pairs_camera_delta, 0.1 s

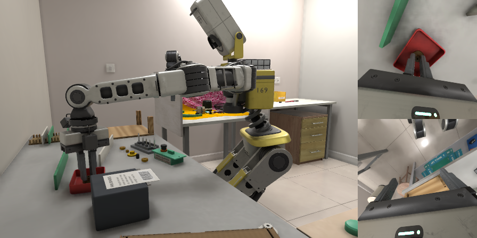R -30 -111 1295, 2 99 17, 1 17 -99, 110. L -241 147 660, 2 99 17, 77 -12 63, 14. Base. Camera 1022, -2 -99 -17

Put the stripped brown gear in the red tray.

R: position x=+0 y=+0 z=+0 | L: position x=+0 y=+5 z=+1 rotation rx=+0.0 ry=-0.1 rz=+0.1 grip=-5 | base forward=+0 left=+0 turn_left=+0.0
